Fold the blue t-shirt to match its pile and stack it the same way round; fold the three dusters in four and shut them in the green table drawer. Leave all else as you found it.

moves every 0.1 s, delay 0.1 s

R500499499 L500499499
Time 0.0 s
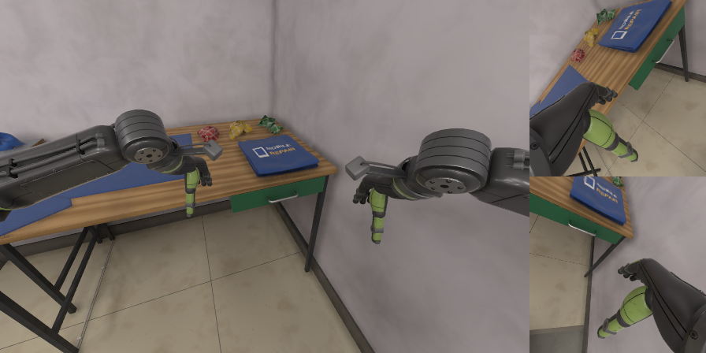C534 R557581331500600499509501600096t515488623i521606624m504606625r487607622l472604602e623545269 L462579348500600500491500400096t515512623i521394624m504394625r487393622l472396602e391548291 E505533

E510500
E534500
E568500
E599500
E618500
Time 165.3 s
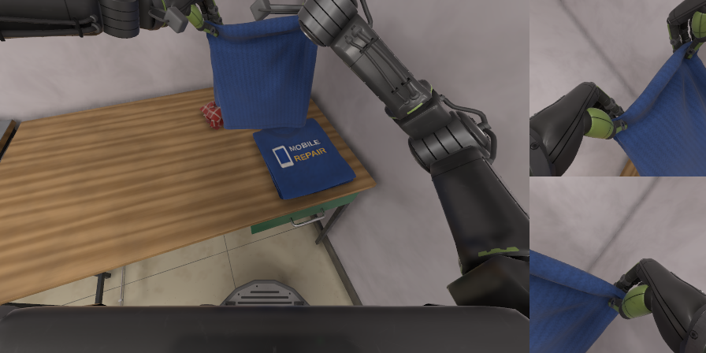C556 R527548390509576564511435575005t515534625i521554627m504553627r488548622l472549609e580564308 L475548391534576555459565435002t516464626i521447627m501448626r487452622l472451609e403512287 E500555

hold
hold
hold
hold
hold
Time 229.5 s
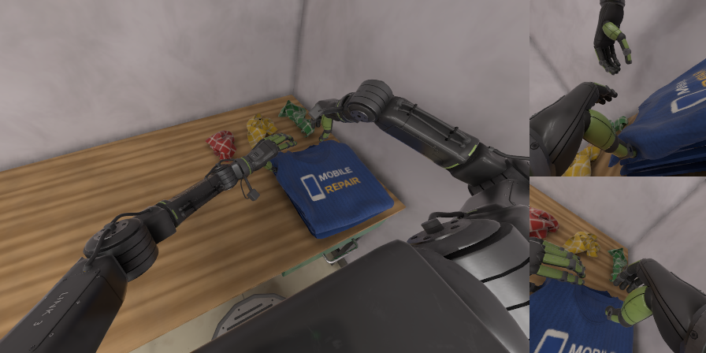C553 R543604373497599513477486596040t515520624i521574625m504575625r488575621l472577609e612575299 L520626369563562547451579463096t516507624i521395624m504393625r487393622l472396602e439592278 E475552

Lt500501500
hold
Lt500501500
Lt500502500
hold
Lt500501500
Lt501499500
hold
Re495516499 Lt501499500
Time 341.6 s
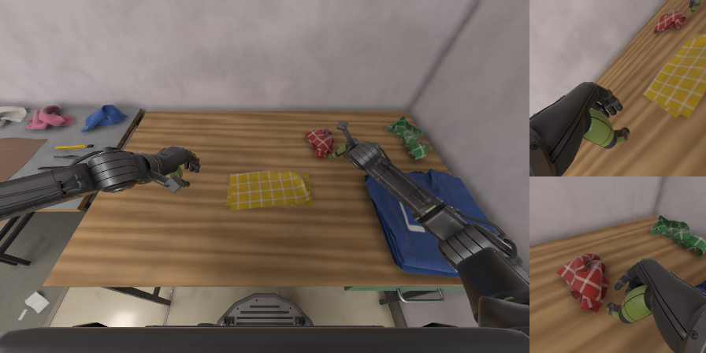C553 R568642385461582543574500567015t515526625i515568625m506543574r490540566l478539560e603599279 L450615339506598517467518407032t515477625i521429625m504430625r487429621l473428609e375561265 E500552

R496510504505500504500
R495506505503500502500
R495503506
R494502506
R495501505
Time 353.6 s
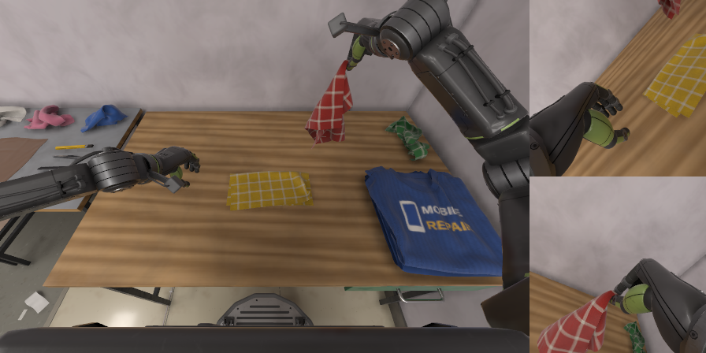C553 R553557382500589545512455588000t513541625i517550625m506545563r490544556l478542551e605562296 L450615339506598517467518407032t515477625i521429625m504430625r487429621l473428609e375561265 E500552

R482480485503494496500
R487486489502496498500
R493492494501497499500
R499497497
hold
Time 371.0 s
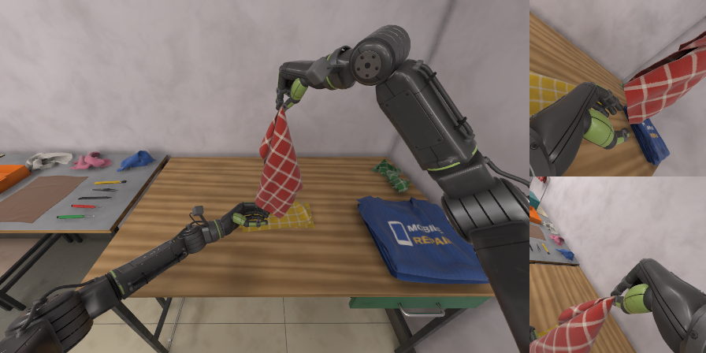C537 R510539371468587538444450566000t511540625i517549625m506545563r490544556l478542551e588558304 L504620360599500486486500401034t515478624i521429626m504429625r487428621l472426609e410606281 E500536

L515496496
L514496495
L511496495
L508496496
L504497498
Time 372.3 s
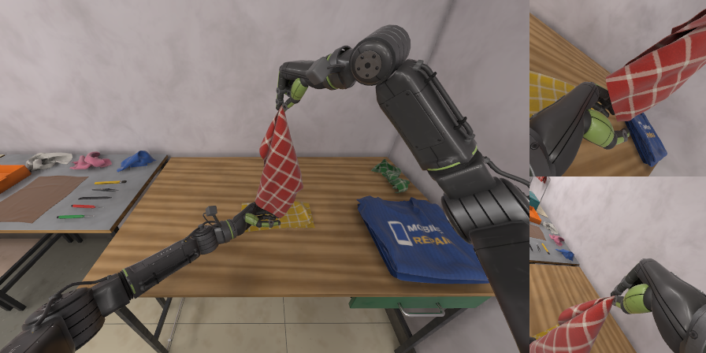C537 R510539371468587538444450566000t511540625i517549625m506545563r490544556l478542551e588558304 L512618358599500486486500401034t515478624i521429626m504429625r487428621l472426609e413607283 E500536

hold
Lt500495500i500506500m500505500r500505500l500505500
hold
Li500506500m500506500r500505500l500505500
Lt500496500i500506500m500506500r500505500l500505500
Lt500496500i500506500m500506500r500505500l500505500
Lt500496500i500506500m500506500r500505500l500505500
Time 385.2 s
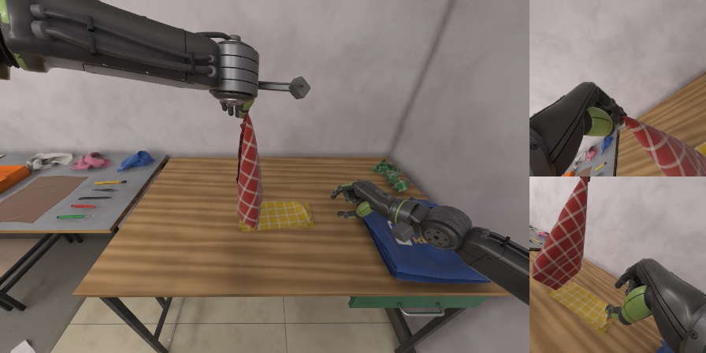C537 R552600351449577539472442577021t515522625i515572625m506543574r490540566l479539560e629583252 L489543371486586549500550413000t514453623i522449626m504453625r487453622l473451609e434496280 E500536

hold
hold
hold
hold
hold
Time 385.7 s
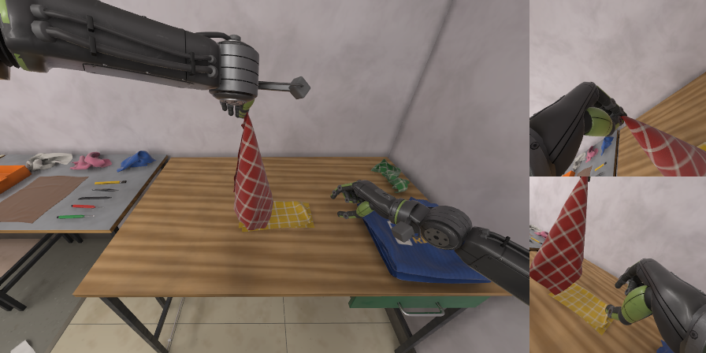C537 R552600351449577539472442577021t515522625i515572625m506543574r490540566l479539560e629583252 L489543371486586549500550413000t514453623i522449626m504453625r487453622l473451609e434496280 E500536

hold
hold
hold
hold
hold
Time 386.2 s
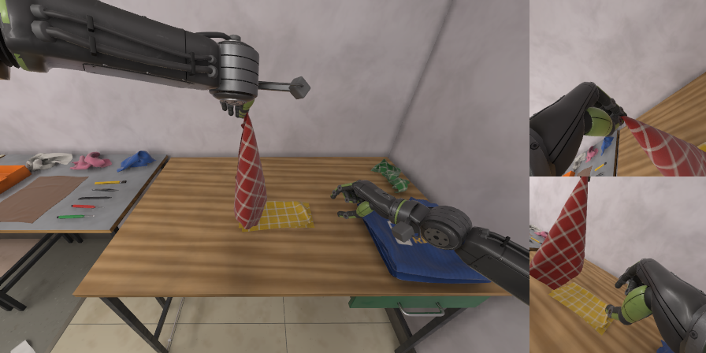C537 R552600351449577539472442577021t515522625i515572625m506543574r490540566l479539560e629583252 L489543371486586549500550413000t514453623i522449626m504453625r487453622l473451609e434496280 E500536

hold
hold
hold
hold
hold
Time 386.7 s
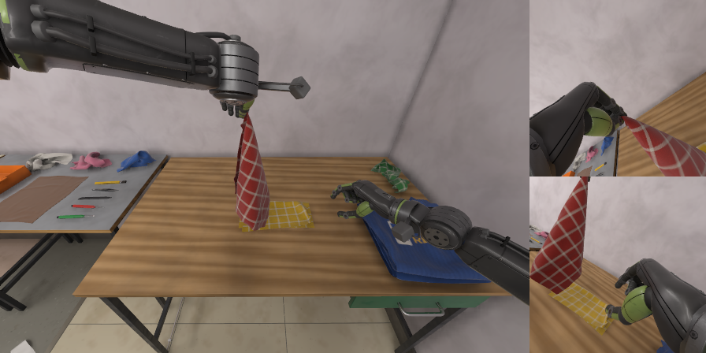C537 R552600351449577539472442577021t515522625i515572625m506543574r490540566l479539560e629583252 L489543371486586549500550413000t514453623i522449626m504453625r487453622l473451609e434496280 E500536

hold
hold
hold
hold
hold
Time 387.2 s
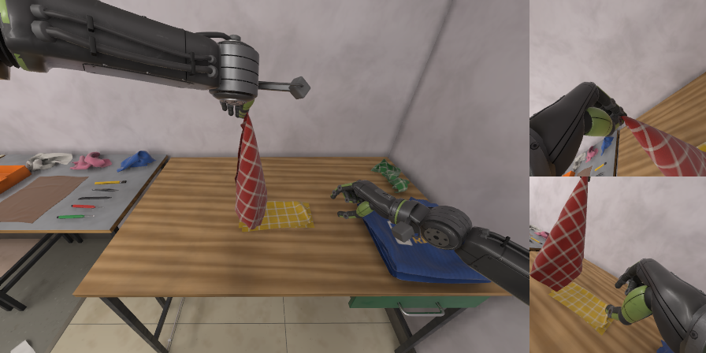C537 R552600351449577539472442577021t515522625i515572625m506543574r490540566l479539560e629583252 L489543371486586549500550413000t514453623i522449626m504453625r487453622l473451609e434496280 E500536

hold
hold
hold
hold
hold
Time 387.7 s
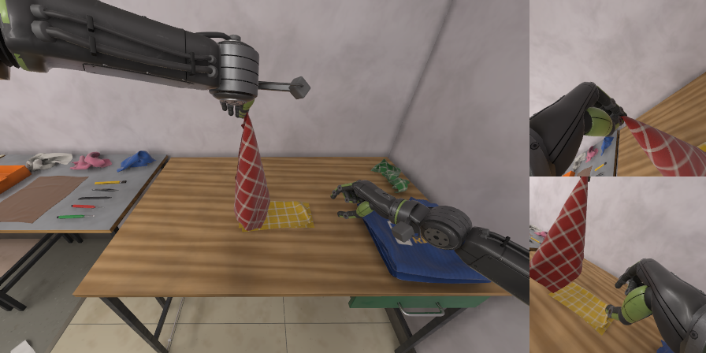C537 R552600351449577539472442577021t515522625i515572625m506543574r490540566l479539560e629583252 L489543371486586549500550413000t514453623i522449626m504453625r487453622l473451609e434496280 E500536

hold
hold
hold
hold
hold
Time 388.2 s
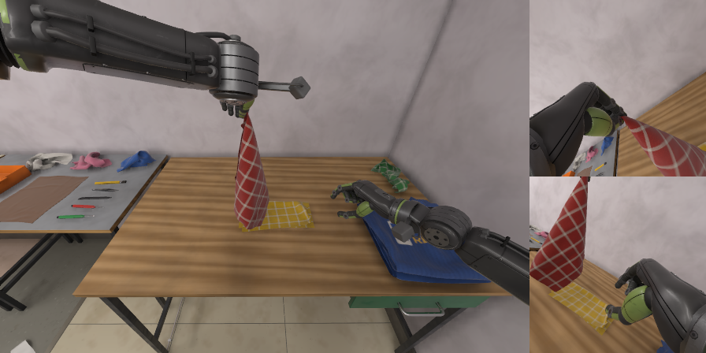C537 R552600351449577539472442577021t515522625i515572625m506543574r490540566l479539560e629583252 L489543371486586549500550413000t514453623i522449626m504453625r487453622l473451609e434496280 E500536

hold
hold
hold
hold
hold
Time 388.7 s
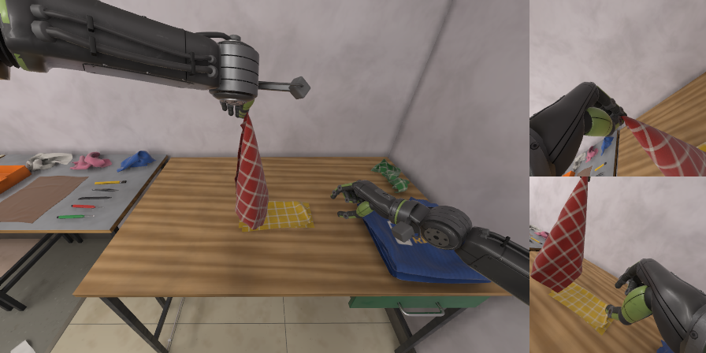C537 R552600351449577539472442577021t515522625i515572625m506543574r490540566l479539560e629583252 L489543371486586549500550413000t514453623i522449626m504453625r487453622l473451609e434496280 E500536

hold
hold
hold
hold
hold
hold
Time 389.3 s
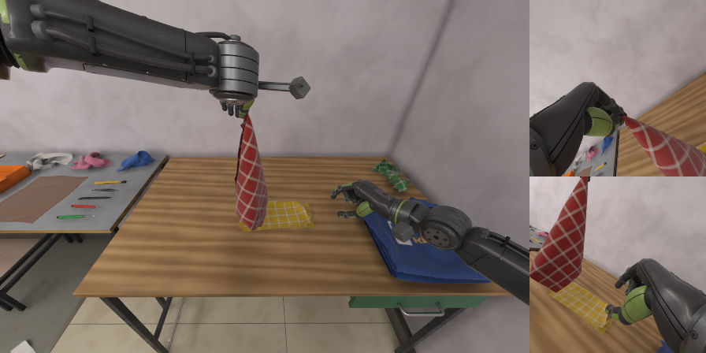C537 R552600351449577539472442577021t515522625i515572625m506543574r490540566l479539560e629583252 L489543371486586549500550413000t514453623i522449626m504453625r487453622l473451609e434496280 E500536

hold
hold
hold
hold
hold
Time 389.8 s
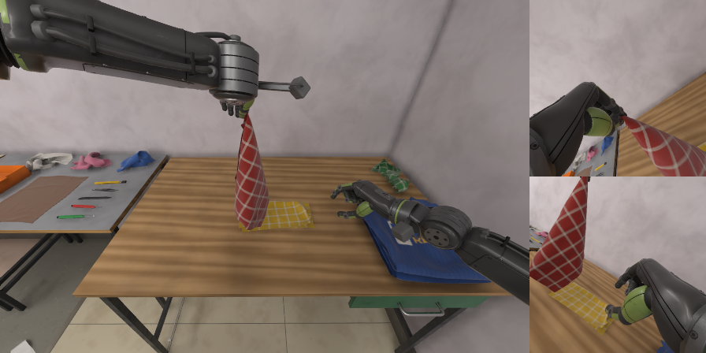C537 R552600351449577539472442577021t515522625i515572625m506543574r490540566l479539560e629583252 L489543371486586549500550413000t514453623i522449626m504453625r487453622l473451609e434496280 E500536

hold
hold
L497499498499497499500
L495500497499494498500e500504505
L494501496498491497500e499507509
L492501495497489497500e500509511
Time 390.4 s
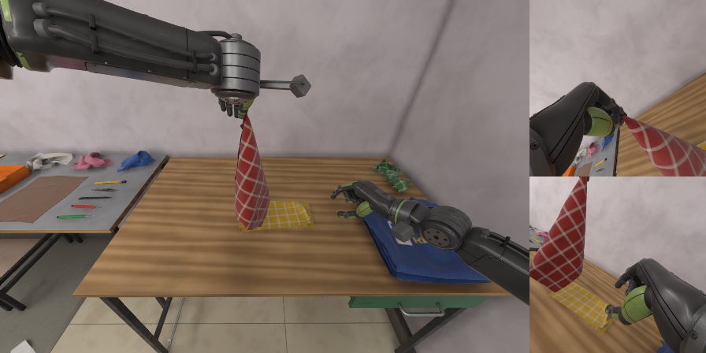C537 R552600351449577539472442577021t515522625i515572625m506543574r490540566l479539560e629583253 L489543371485586548504549413000t514453623i522449626m504453625r487453622l473451609e435497281 E500536

L491501495496487496500e501510511
L492502495496487496500e502511512
L492502495496487496500e503510511
L492502495496487496500e505507508
L492501495497487496500
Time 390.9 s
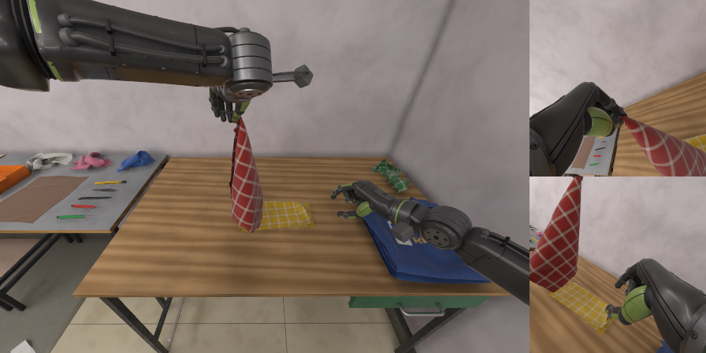C537 R552600351449577539472442577021t515522625i515572625m506543574r490540566l479539560e629583252 L485544368482591538527542413000t514454623i522449626m504453625r487453622l473451609e434502287 E500536

L492500495497487496500
L492501494496487496500
L492502495496488496500
L492502495496487496500
L492501495496487496500
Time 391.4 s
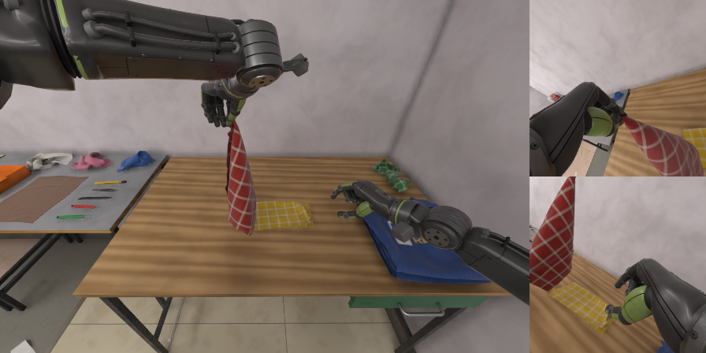C537 R552600351449577539472442577021t515522625i515572625m506543574r490540566l479539560e629583252 L481546366481594527550533420000t514453623i522449626m504453625r487453622l473451609e438503289 E500536

L493501495497487496500
L493501495497488496500
L493501495496488496500
L492502494496487496500e509502503
L492502494499487497500e508501502
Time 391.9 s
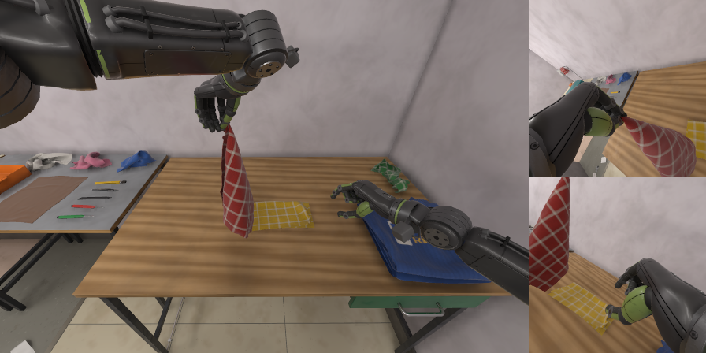C537 R552600351449577539472442577021t515522625i515572625m506543574r490540566l479539560e629583252 L478547363483597516570524432000t513453623i522450626m504453625r487453622l473451609e441505291 E500536

R499499499 L493501494501487497500e506501501
L493501494501487496500
L493501494502486496500
L493502494502486497500e506500500
L493502494502487497500e507499499
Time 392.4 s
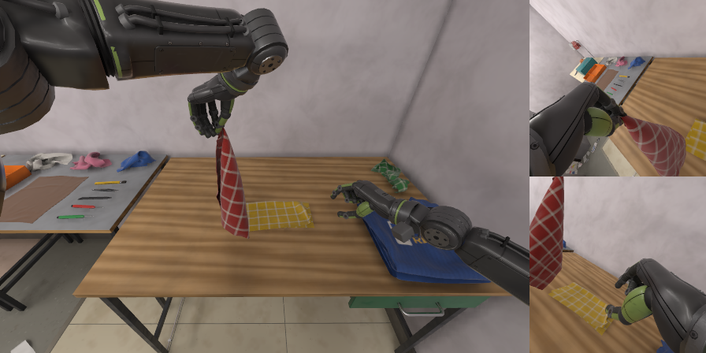C537 R552600351449577539472442577021t515522625i515572625m506543574r490540566l479539560e629583252 L475548361486598513586519452000t513453623i522450626m504453625r487453622l473451609e444505291 E500536

L493500494502487496500
L493501494502487496500
L493502494501487497500
L493502494501487497500
L494502493502487496500
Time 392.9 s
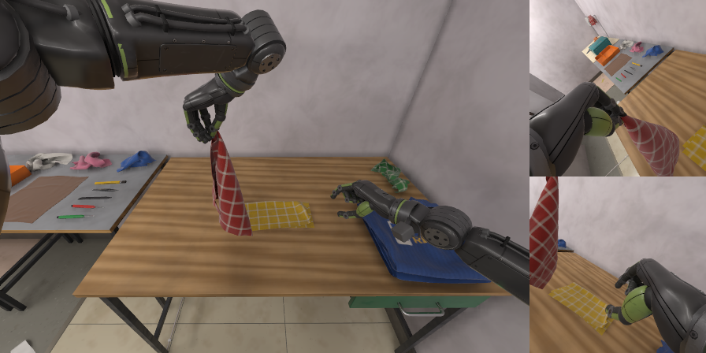C537 R552600351449577539472442577021t515522625i515572625m506543574r490540566l479539560e629583252 L472550358489599513596514475000t513453623i522450626m504453625r487453622l473451609e445505292 E500536

L494502493502486496500
L494501493502486496500
L494501494502487497500
L494501494502487497500
L494502494502487496500e501501501
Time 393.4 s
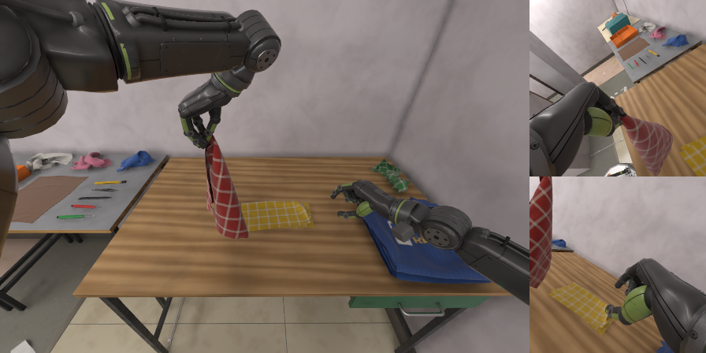C537 R552600351449577539472442577021t515522625i515572625m506543574r490540566l479539560e629583252 L469551355492599515600508500000t513453623i522450626m504453625r487453622l473451609e445507293 E500536

L494502494502487496500e501500500
L494501493501487496500e501499500
L495500494501489497500e502499500
L496500496501492498500e502499499
L498500497e502501500
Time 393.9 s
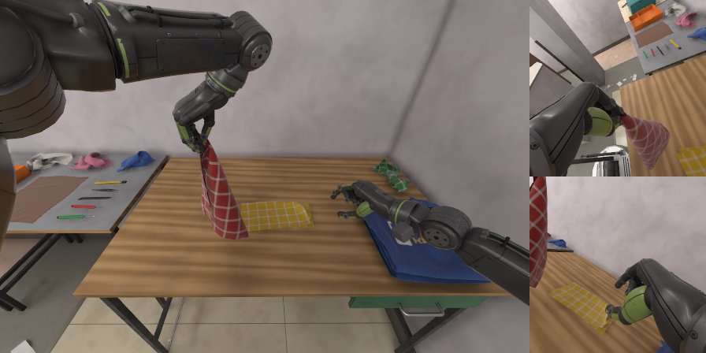C537 R552600351449577539472442577021t515522625i515572625m506543574r490540566l479539560e629583252 L467552353495599516597501523000t513453623i522450626m504453625r487453622l473451609e445507293 E500536

hold
hold
hold
hold
hold
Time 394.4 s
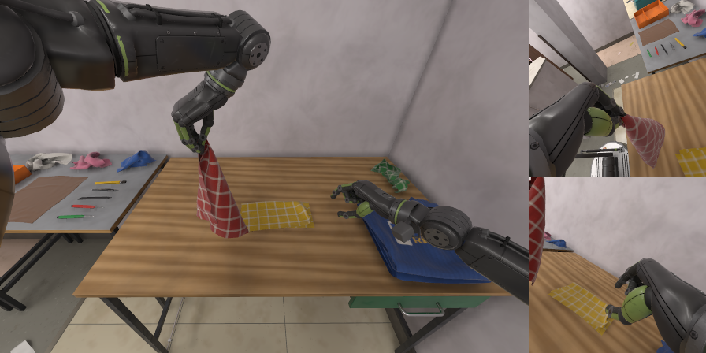C537 R552600351449577539472442577021t515522625i515572625m506543574r490540566l479539560e629583252 L467552352495599516597500526000t513453623i522450626m504453625r487453622l473451609e445507292 E500536

hold
hold
hold
hold
hold
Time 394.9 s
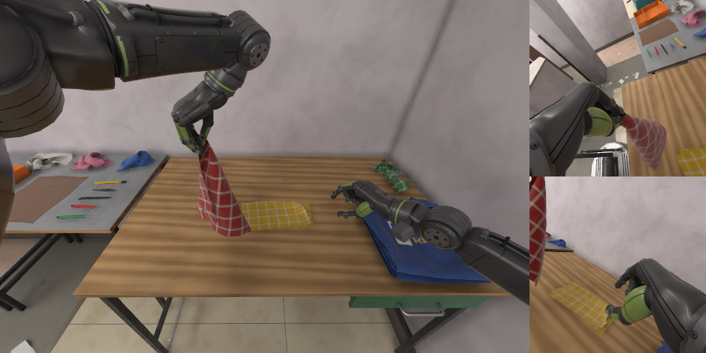C537 R552600351449577539472442577021t515522625i515572625m506543574r490540566l479539560e629583252 L467552352495599516597500526000t513453623i522450626m504453625r487453622l473451609e445507292 E500536

hold
hold
hold
hold
hold
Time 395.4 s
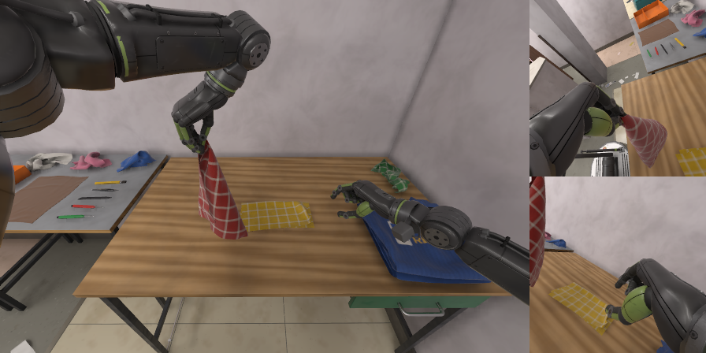C537 R552600351449577539472442577021t515522625i515572625m506543574r490540566l479539560e629583252 L467552352495599516597500526000t513453623i522450626m504453625r487453622l473451609e445507292 E500536

hold
hold
hold
hold
hold
hold
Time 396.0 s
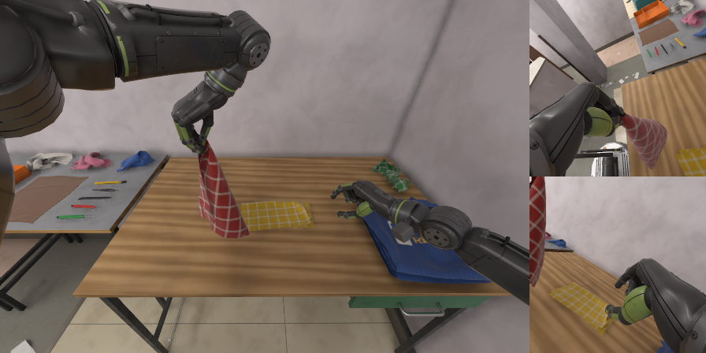C537 R552600351449577539472442577021t515522625i515572625m506543574r490540566l479539560e629583252 L467552352495599516597500526000t513453623i522450626m504453625r487453622l473451609e445507292 E500536

hold
hold
hold
hold
hold
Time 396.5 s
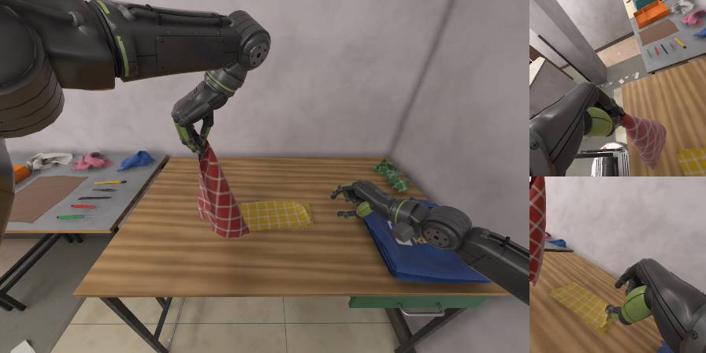C537 R552600351449577539472442577021t515522625i515572625m506543574r490540566l479539560e629583252 L467552352495599516597500526000t513453623i522450626m504453625r487453622l473451609e445507292 E500536

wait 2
R496499498499500502500 L499498499502500500500
R494499498499501505500 L499497500504501500500
R491499497498503508500 L499496501506501501500
R488499496497504510500 L499495501507502501500
R486499496496504512500 L499494502508502501500
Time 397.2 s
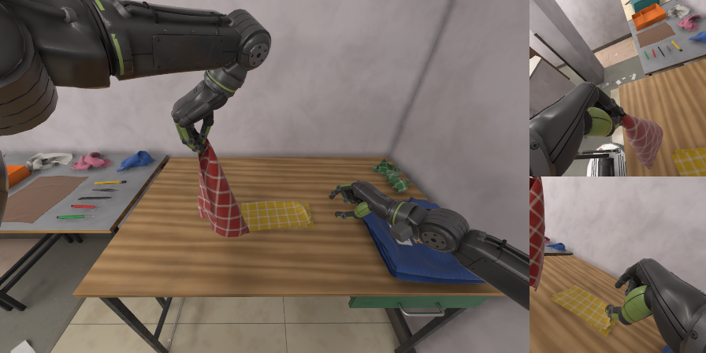C537 R550600350445574539478442579021t515522625i515572625m506543574r490540566l479539560e628585252 L467552353495598521597500525000t513453623i522450626m504453625r487453622l473451609e444506292 E500536

R487499496497504512500 L498494502508502501500
R488500496497504512500 L499495502508502501500
R487500496497504512500 L499495502508502501500
R487499496496504511500 L499495502508502501500
R487499497496504511500 L499495502508502501500
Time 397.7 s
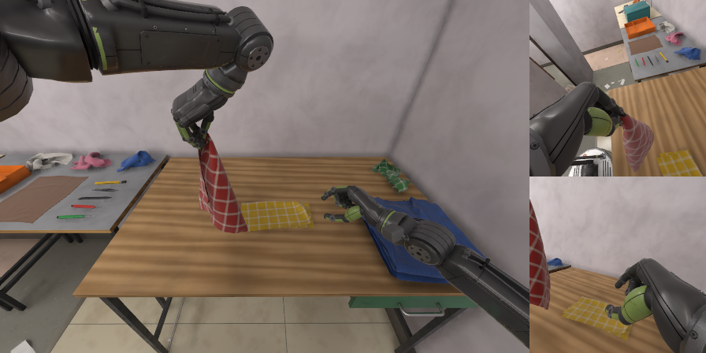C537 R543600349432562539497445583021t515522625i515572625m506543574r490540566l479539560e622598250 L467549356494593536598498521000t513453623i522450625m504453625r487453622l473451609e442503289 E500536

R487499497497504512500 L499495502509502501500
R487500496497505512500 L499495502509502501500
R488500496497505512500 L499495502508502501500
R488500496496504512500 L499495502508502501500
R488500496496504511500 L498495502508502501500e500494494
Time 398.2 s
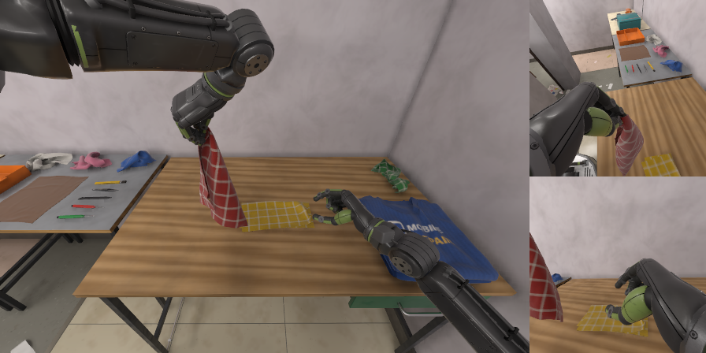C537 R537600347423549541516452586021t515522625i515572625m506543574r490540566l479539560e610614247 L467547358494587550599497517000t513453623i522451625m504453625r487453622l473451609e440500287 E500536

R487500496497504511500 L498495502508502501500
R487500496497504512500 L499495502508502502500
R487500496497504512500 L499495502508502501500
R487500496496504512500 L499496502508502501500
R487500496496504512500 L499496502508502501500e495501501
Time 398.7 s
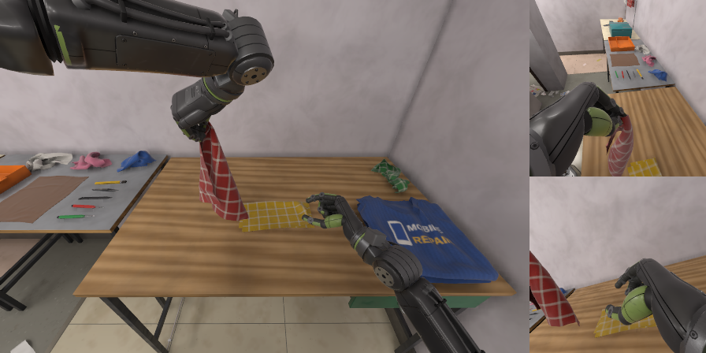C537 R530600346417534544532463588021t515522625i515572625m506543574r490540566l479539560e595626243 L467544360494578562599498513000t513453623i522451625m504453625r487453622l473451609e439498284 E500536

R487499496497505511500 L499495503508502501500i496523488e493503503
R487500496497505511500 L499496503508502501500e492505504
R487500496497504512500 L499497502508502502500e487514511
R487500496496504512500e472508491 L499496502508502502500e480524519
R487500496496504512500e476505492 L500496503508502501500e479532525
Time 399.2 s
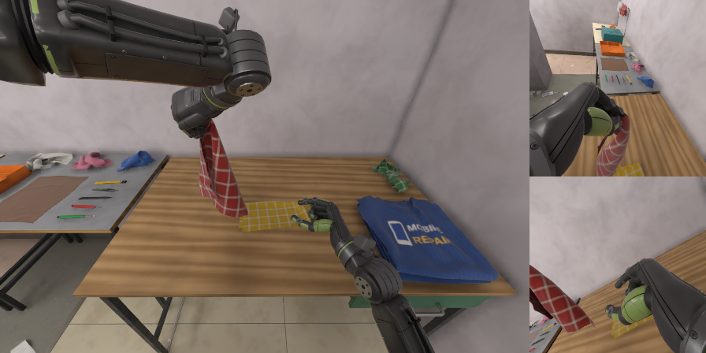C537 R524600345415519549545478586021t515522625i515572625m506543574r490540566l479539560e576634238 L467542363495568573600499509000t513453623i522451625m504453625r487453622l473451609e435501286 E500536

R487501496497504512500e476504491 L498495503508502501500e481535524
R487501496497504512500e475504490 L498495503509501501500e486528517
R487500496497504511500e475503491 L498495502509501501500e492517510
R490499496497503509500e479502493 L500496501507502501500e495510505
R494499497498502507500e485501495 L501497501505502501500e497508504
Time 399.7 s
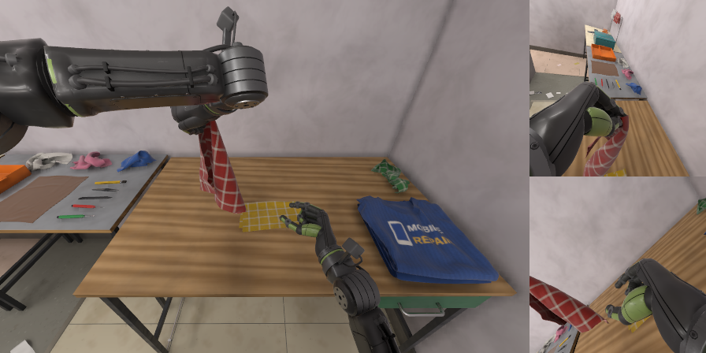C537 R517600343417504555555495583021t515522625i515572625m506543574r490540566l479539560e563637232 L467540365496557582600499505000t513453623i522451625m504453625r487453622l473451609e427515295 E500536

R497499498499501504500e492500497
hold
R500499499 L500499499
hold
hold
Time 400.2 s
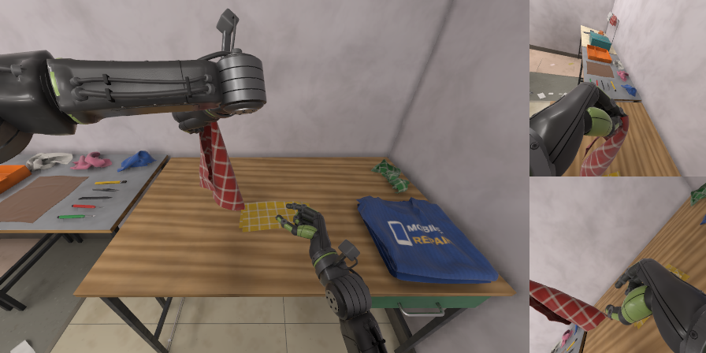C537 R515600343418500557557500582021t515522625i515572625m506543574r490540566l479539560e559637231 L467539366497553585600500503000t513453623i522451625m504453625r487453622l473451609e426517296 E500536

hold
hold
L501499498
hold
hold
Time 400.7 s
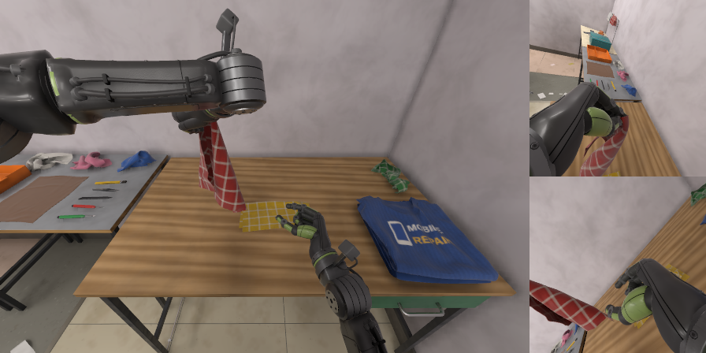C537 R515600343418500557557500582021t515522625i515572625m506543574r490540566l479539560e559637231 L467539366497553585600500504000t513453623i522451625m504453625r487453622l473451609e426517296 E500536

hold
hold
hold
hold
hold
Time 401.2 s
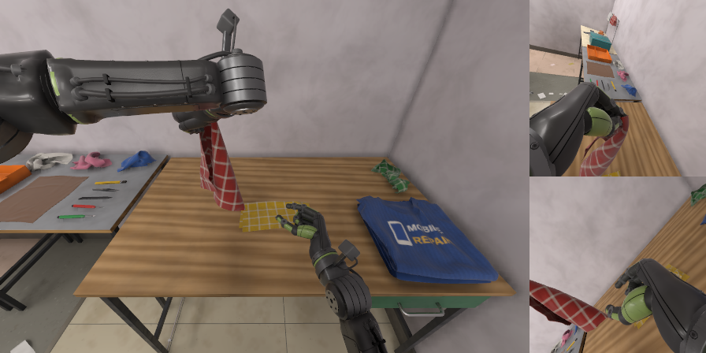C537 R515600343418500557557500582021t515522625i515572625m506543574r490540566l479539560e559637231 L467539366497553585600500504000t513453623i522451625m504453625r487453622l473451609e426517296 E500536

hold
hold
hold
hold
hold
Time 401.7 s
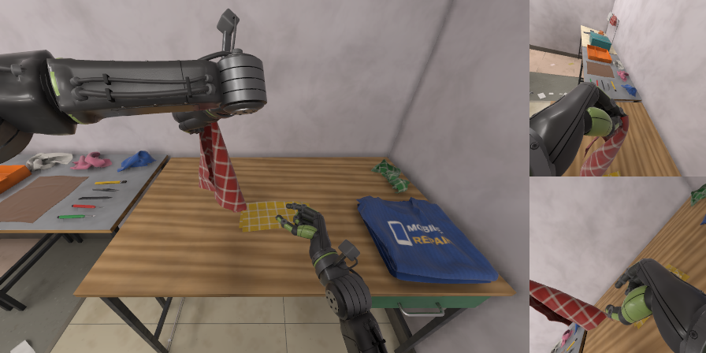C537 R515600343418500557557500582021t515522625i515572625m506543574r490540566l479539560e559637231 L467539366497553585600500504000t513453623i522451625m504453625r487453622l473451609e426517296 E500536

hold
hold
hold
hold
hold
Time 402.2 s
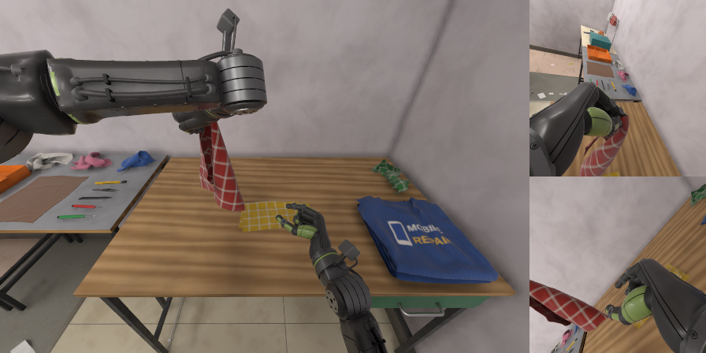C537 R515600343418500557557500582021t515522625i515572625m506543574r490540566l479539560e559637231 L467539366497553585600500504000t513453623i522451625m504453625r487453622l473451609e426517296 E500536

hold
hold
hold
hold
hold
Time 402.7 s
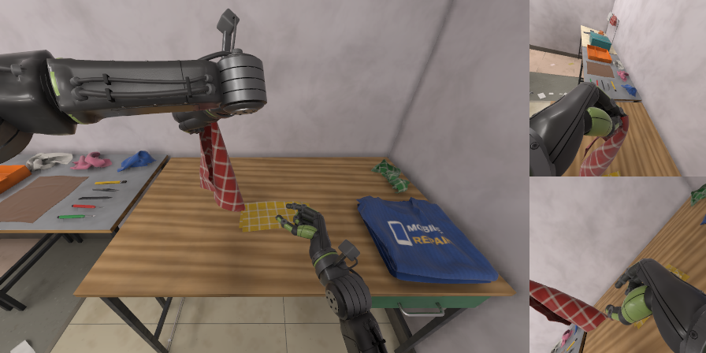C537 R515600343418500557557500582021t515522625i515572625m506543574r490540566l479539560e559637231 L467539366497553585600500504000t513453623i522451625m504453625r487453622l473451609e426517296 E500536

hold
hold
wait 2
Re503501501
Re514500505
R500499499e525498509
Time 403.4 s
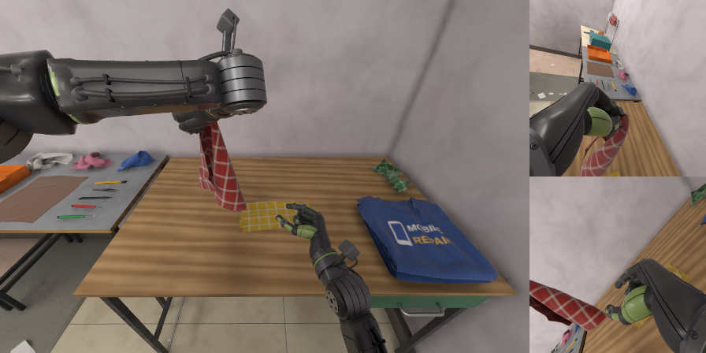C537 R515600343418500557557500582021t515522625i515572625m506543574r490540566l479539560e559637231 L467539366497553585600500504000t513453623i522451625m504453625r487453622l473451609e426517296 E500536

Re531496511
Re532495512
R500499499e531494514
Re531492515
Re531490516
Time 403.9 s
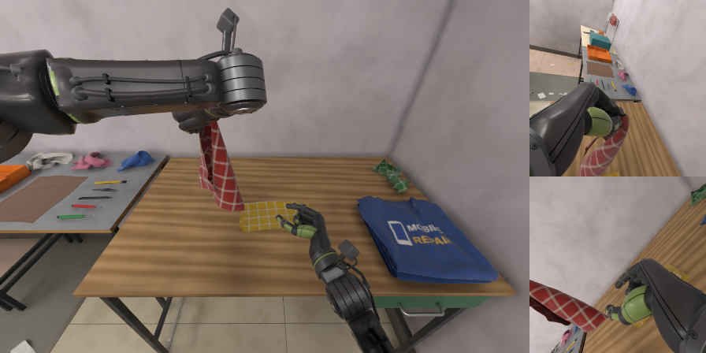C537 R515600343418500557557500582021t515522625i515572625m506543574r490540566l479539560e574635236 L467539366497553585600500503000t513453623i522451625m504453625r487453622l473451609e426517296 E500536

Re531487517
Re530486518
Re530484520
Re529482522
Re528479523
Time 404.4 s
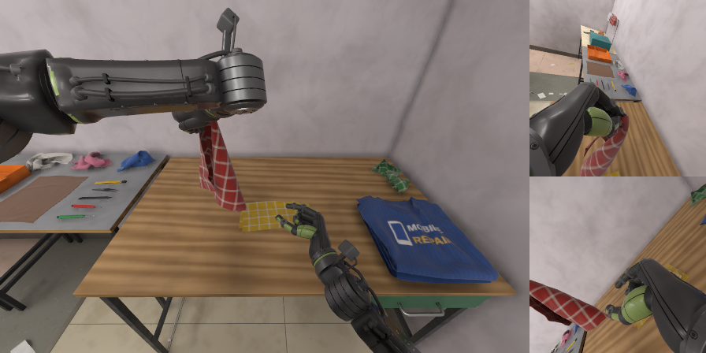C537 R515600343418500557557500582021t515522625i515572625m506543574r490540566l479539560e590628245 L467539366497553585600500503000t513453623i522451625m504453625r487453622l473451609e425517296 E500536

Re526477524
Re524475524
Re521474525
R500499499499500500500e519472525
R498499499499501500500t500503500e512478522
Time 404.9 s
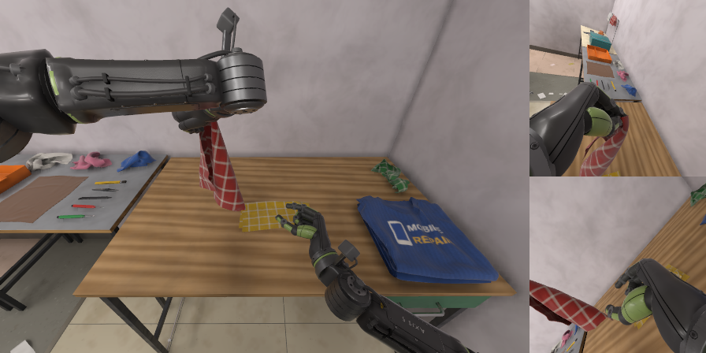C537 R515599342418500557557499582021t515522625i515572625m506543574r490540566l479539560e604616258 L467539366497553585600500504000t513453623i522451625m504453625r487453622l473451609e425517296 E500536

R492497497500502500500t501512497i501490498m500500499r500500499l500500499e497496513
R485497495500504500500t500502500i500497500m499500500r499500500l500499500e482512507
R477495493500507500500t501512497i501489498m500500499r500500499l500500499e468520509
R471494493500509500500t499498501i499502501m500500501r500500501l501500500e458522512
R469494495500510500500t499497501i499502501e453522512
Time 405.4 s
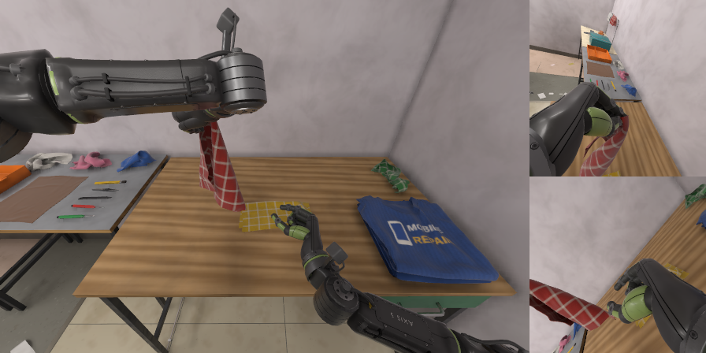C537 R509598341422500562562500578010t515529624i516565625m506543573r490540566l479539559e599615265 L467539366497553585600500504000t513453623i522451625m504453625r487453622l473451609e425517296 E500536

R470494497500510500500l500500501e451519510
R471495497500510500500e451515508
R471495497500510500500t500499500e452512507
R471495498500509500500e453508506
R472495500500508500500e455504506
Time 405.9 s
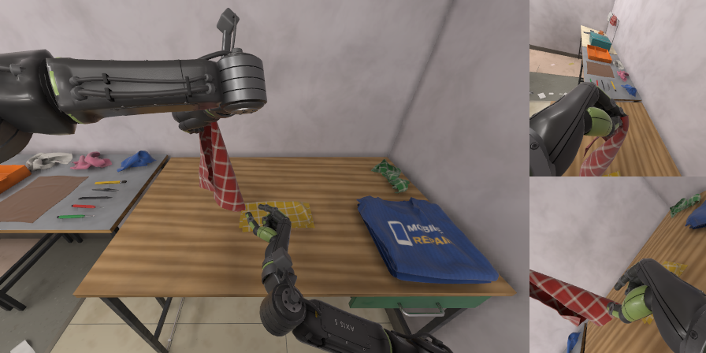C537 R494596340434500575575500566014t515527625i515567626m506543574r490540566l479539560e574625270 L467539366497553585600500504000t513453623i522451625m504453625r487453622l473451609e426517296 E500536

R473496504500507500500e459501507
R473496507500507500500e461497508
R473496511500506500500e464491513
R475495512500506501500e471484520
R481497511500505500500e480482522
